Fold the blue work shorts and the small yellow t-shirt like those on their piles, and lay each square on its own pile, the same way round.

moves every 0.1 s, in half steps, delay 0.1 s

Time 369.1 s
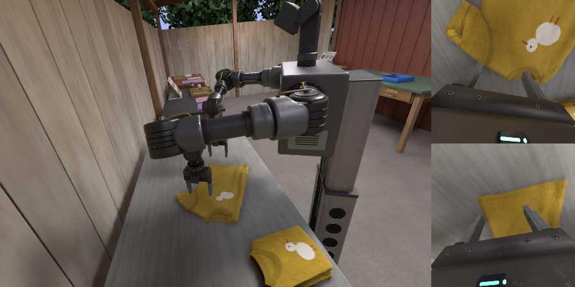C527 R492652504500600501597500475084e511553553 L471652425500600500597500474084e463556371

R501542498e500544500 L500540500e500544500
R500530500e500534500 L500530500e498534499
R500516500 L500516500
hold
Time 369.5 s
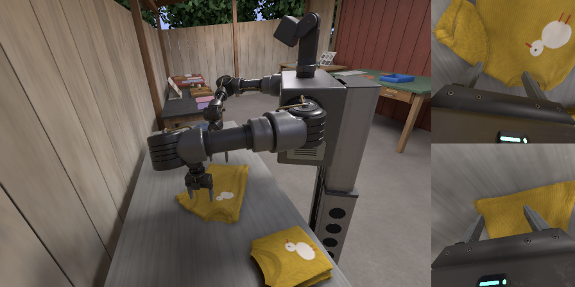C527 R492660504500600501597500475084e511561553 L471660425500600500597500474084e463565371

hold
hold
hold
R500506500 L500508500
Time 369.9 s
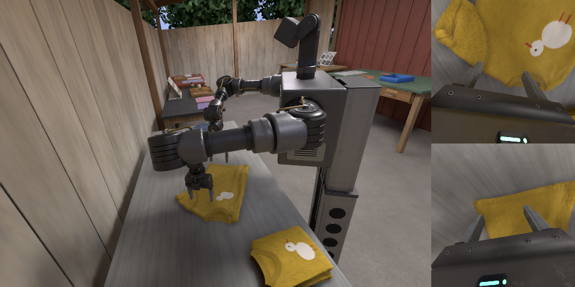C527 R492660504500600501597500475084e511562554 L471659425500600500597500474084e463565371

R500512500 L500514500
R500520500 L500522500
R501526498 L499526502
R501530498 L499530502
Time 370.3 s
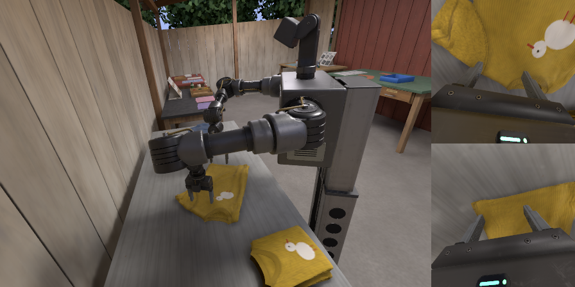C527 R492663504500600501597500475084e511564553 L471663425500600500597500474084e463567371

R500530500 L499530502
R499522502 L500524500
R499514502 L500518500
R500508500 L500508500
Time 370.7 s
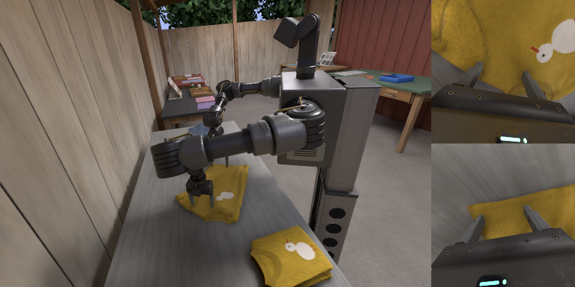C527 R492668504500600501597500475084e511568553 L471669426500600500597500474084e464572372

hold
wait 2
L500502500
R500504500 L500504500
R500506500 L500504500
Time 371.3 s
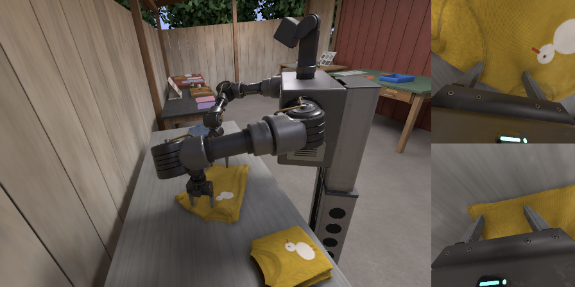C527 R492669504500600501597500475084e511569552 L471669426500600500597500474084e464573372

R500506500 L500504500
R500504500 L500506500
R500504500 L502506501
R500506500 L500506500
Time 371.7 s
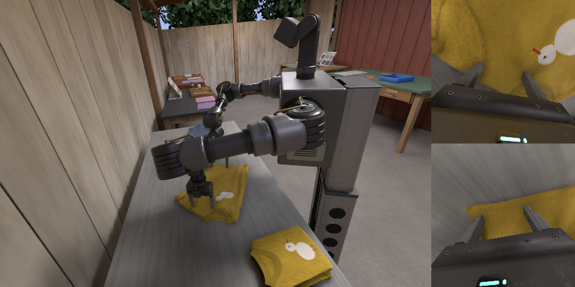C527 R492670504500600501597500475084e511570552 L471670426500600500597500474085e464573372

R500506500
R503506499498500499492 L503504499500500500492
R504506499
R507504498500502500490 L505506497500500500490
